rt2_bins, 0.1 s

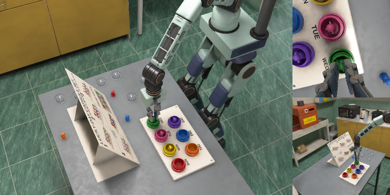R 533 250 869, -1 0 -100, 100 1 -1, 14. Base. Camera 955 1077 2160, -26 -57 -78, -90 43 0

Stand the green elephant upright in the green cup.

0 128 128 127 128 128 128 240 128 128 128
